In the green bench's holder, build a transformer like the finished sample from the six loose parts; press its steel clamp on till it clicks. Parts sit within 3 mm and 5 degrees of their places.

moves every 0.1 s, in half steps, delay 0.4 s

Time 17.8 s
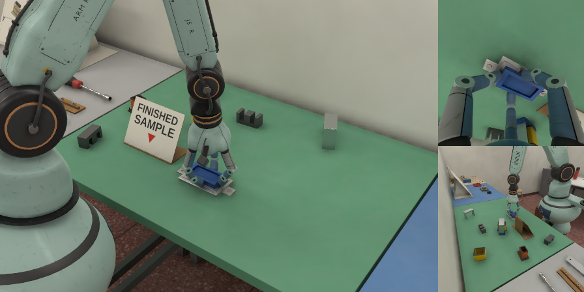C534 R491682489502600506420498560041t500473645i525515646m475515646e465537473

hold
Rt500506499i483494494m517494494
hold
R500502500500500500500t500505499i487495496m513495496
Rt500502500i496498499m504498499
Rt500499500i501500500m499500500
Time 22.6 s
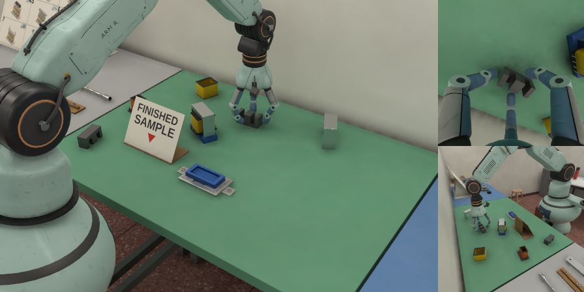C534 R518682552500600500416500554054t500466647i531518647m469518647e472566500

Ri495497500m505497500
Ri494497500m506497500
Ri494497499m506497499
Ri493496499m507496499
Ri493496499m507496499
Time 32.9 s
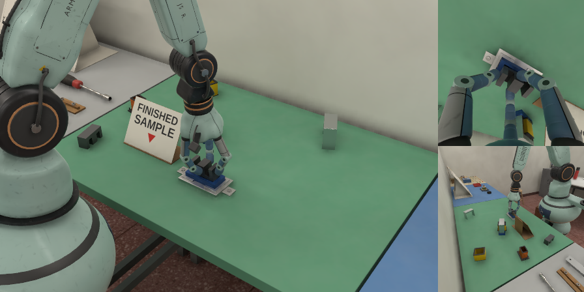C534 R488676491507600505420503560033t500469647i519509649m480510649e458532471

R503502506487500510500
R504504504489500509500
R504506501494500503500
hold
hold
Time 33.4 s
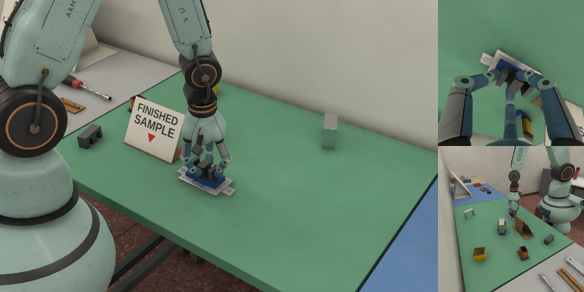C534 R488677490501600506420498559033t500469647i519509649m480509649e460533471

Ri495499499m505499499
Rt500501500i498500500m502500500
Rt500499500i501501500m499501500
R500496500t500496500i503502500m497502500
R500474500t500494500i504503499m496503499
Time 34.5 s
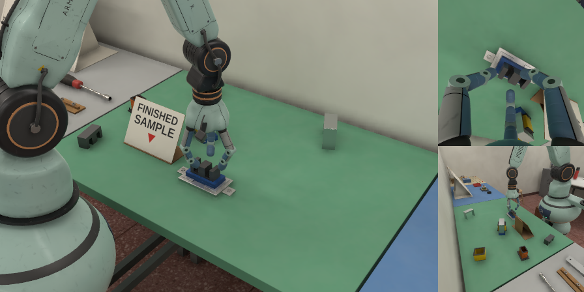C534 R489670491498600500420498560052t500461647i528515648m472515648e457531470

R447482588500506500500
R443496593500506500500
R445500591501506501500
R443502593501506501500
R443504593501504501500
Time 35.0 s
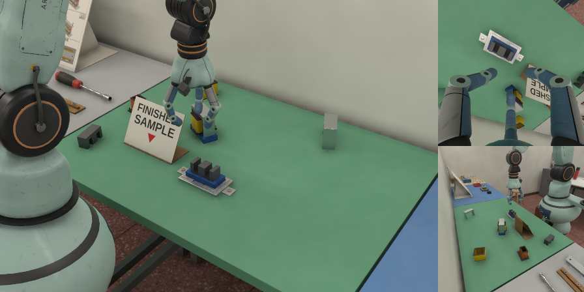C534 R481651504499600500423499563056t500464647i531518647m469518647e442523463

R443504593501504501500
R443502593501506501500
R445502591501506501500
R443502593500506500500
R443504593500506500500
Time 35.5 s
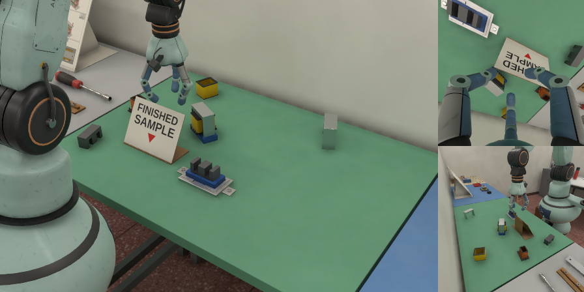C534 R466651529499600500426500567056t500464647i531518647m469518647e440525474

R445506591503506500500
R447516588503506500500
R450532583501504501500
R463560564501504501500
R478580537
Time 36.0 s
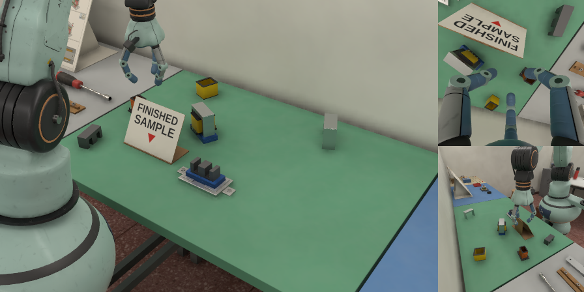C534 R451651555500600499430501571056t500464647i531518647m469518647e436532488

R489576517503502500500
R497558506
R501532499
hold
R501500499500500500500
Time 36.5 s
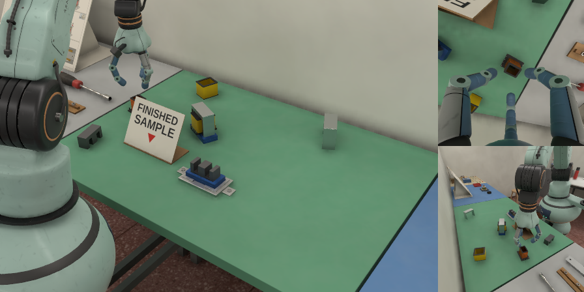C534 R441665571500600499433500574056t500464647i531518647m469518647e433545505

R500500500
R500504500
R500516500
R500530500500498500500
R500536500
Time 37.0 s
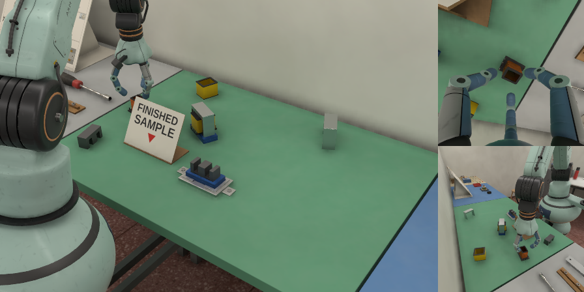C534 R441671572500600500433500574056t500464647i531518647m469518647e434549508

R500532500
R500516500
R500506500
hold
hold
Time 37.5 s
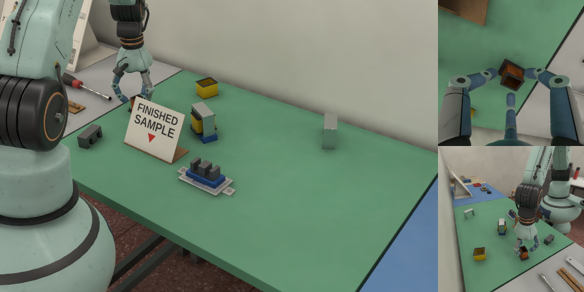C534 R441677572500600500432500574056t500464647i531518647m469518647e434552511

Rt500506500i495497500m505497500
Rt500512500i490494500m511494500
Rt500512500i489494500
Rt500502500i496498500m505498500
Rt500505498i494497498m506497498
Rt500508496i489494495m511494495
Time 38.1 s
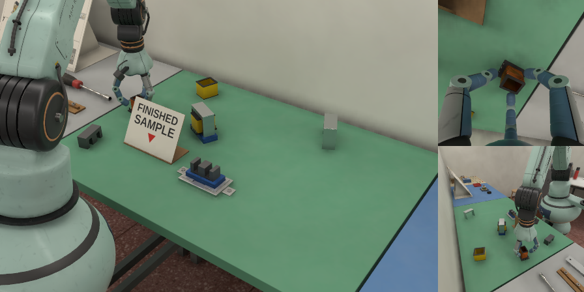C534 R441679572500600500432500574050t500468647i528516647m471516647e434553512

Rt500513495i484491492m515491492
Ri485492493m515492493
R500496500t500510497
R500476500
R500452500500502500500
R500426500500506500500m515494494
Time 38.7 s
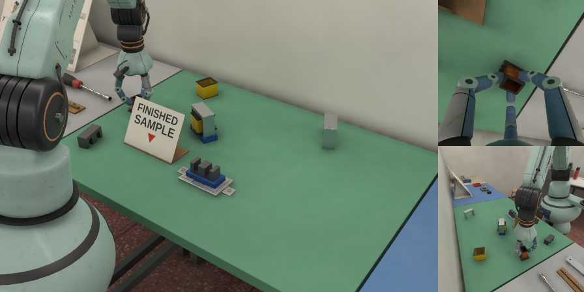C534 R441679572500600500432500574030t500478645i521511646m479511646e434553512

R501408499500514500500
R504398493500524500500
R508402483499532501500
R522422460499534501500
R537442436499536499500
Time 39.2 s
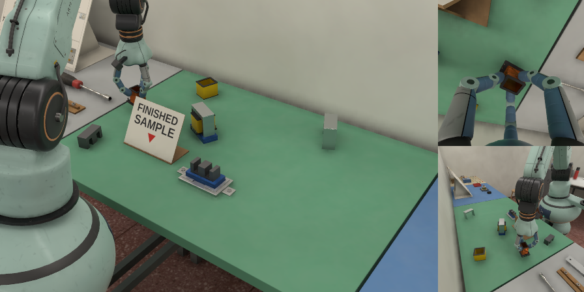C534 R441669572500600500434500575029t500479646i520511646m479511646e433548508

R548468419499538499500
R550488414499538501500t500508496i485494493
R553498412499538501500
R553500412499536499500
R553498412499536499500
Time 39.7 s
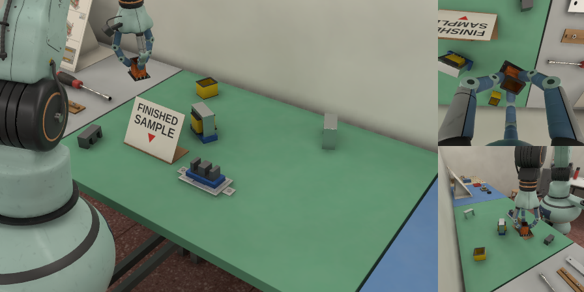C534 R445646563500600500458500591029t500479646i521511646m479512646e433534492

R552498409499538499500
R553500412499536499500
R553500412497536500500
R554498410499538501500
R554498410500538500500i484495494m515494494
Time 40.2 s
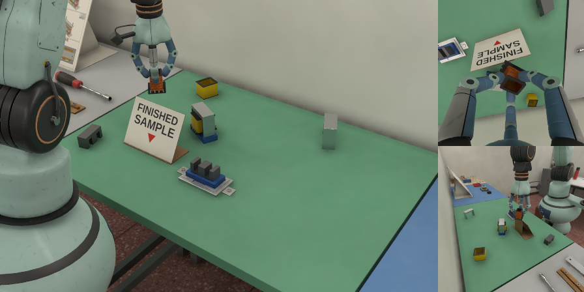C534 R459645539500600501492499600029t500479645i520511646m479512646e436526476

R553500412499536499500
R553502412499536499500
R551516416499538499500
R546536422499536499500
R533564443497528500500i484494493m516495493
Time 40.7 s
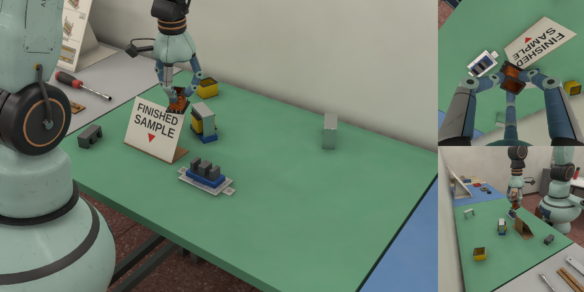C534 R474645514499600501527499596029t500479645i520511646m479512646e437521464

R521582467496520499500
R510576487497512497500
R503556497
R499530499
hold
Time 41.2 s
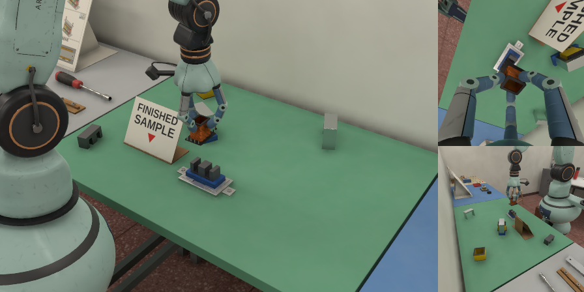C534 R486653493499600501556499583029t500480645i520512646m479512646e442522461

hold
hold
R499504501503498500500
R499508501504498499500
R500510500
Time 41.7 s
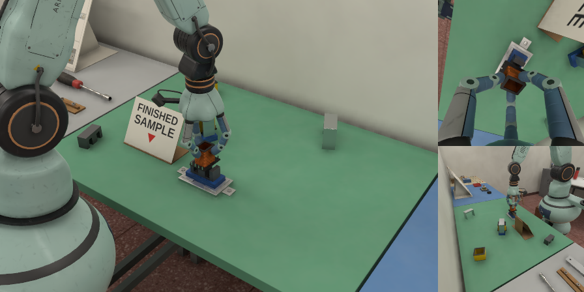C534 R487665491500600500561500580029t500480645i520512646m479512646e451527467

R501510501
R500512500t500506498m517495493
R500514500
R500518500
R500520500
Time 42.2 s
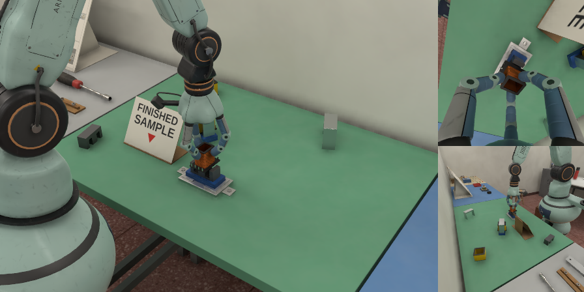C534 R487667491501600502560498580029t500480645i520512646m479512646e452527467

R500516500
R501512499
hold
R500502500
hold
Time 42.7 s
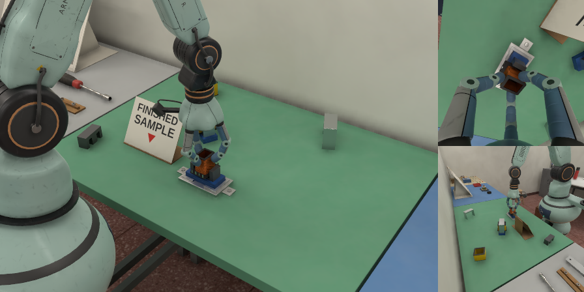C534 R487671492501600502560498580029t500480645i520512646m479512646e455530470

hold
Rt500505498i487496495m513496495
Rt500502500i496499499m504499499
Rt500499500i501500500m499501500
Rt500497500i503501500m497502500
Rt500495500i504502500m496502500
Rt500482501i515509500m485509500
Rt500482501m487507500
Ri510506500m491505500
hold
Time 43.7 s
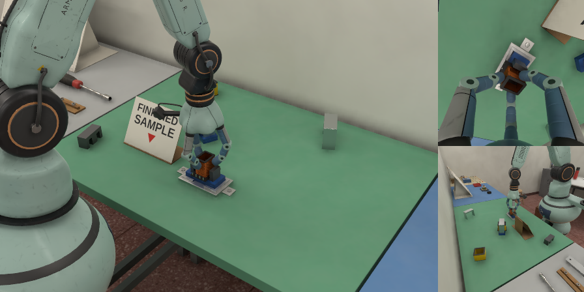C534 R487673491501600502560498580033t500478645i522512646m477513646e456531470

Rt500498500
hold
hold
R500494500
R500474500
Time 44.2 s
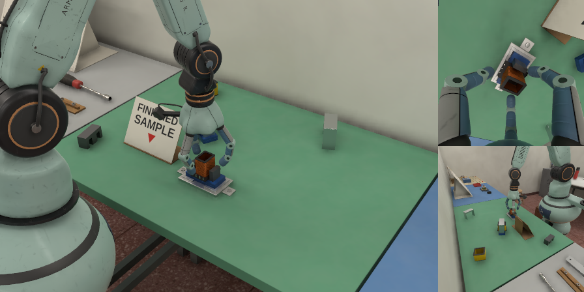C534 R487673491501600502560498580067t500458647i536521647m464521646e456531471

R500450500
R499424501500502500500
R499408510500506500500
R498418537499508501500
R500438566499510501500
R501474588499510501500
R500504600500510503500
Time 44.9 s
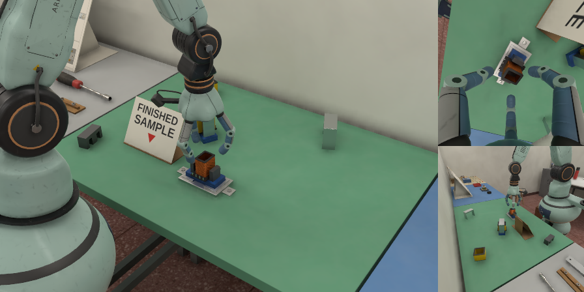C534 R487662492501600502560498580068t500458647i537521647m464521646e448525465

R500520606500510503500
R499524605501510501500
R499526602501510501500
R500526603500510500500
R500524600501510499500
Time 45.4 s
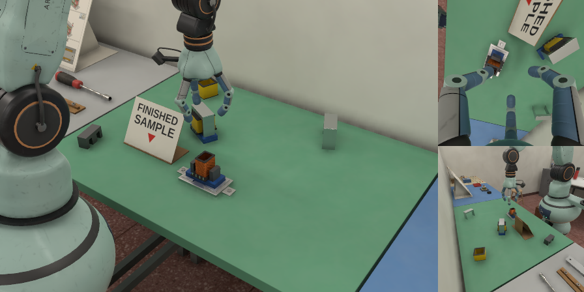C534 R487650510501600501567499574068t500458647i537521647m464521646e444524467

R499524602503510500500
R499526602501510501500
R500526603501510501500
R500526606503510500500
R500526603501510499500
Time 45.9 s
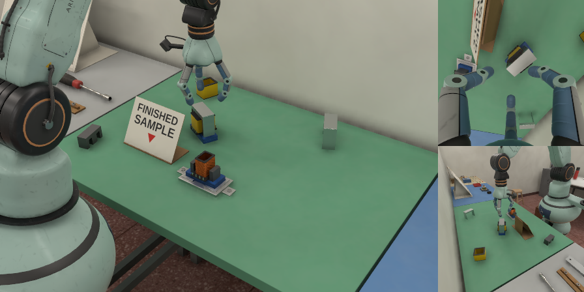C534 R487656538501600500574500567068t500458647i537521647m464521646e450535485

R500524603500510500500
R499524605501510501500
R499526599503510500500
R500528592
R500528572501502499500
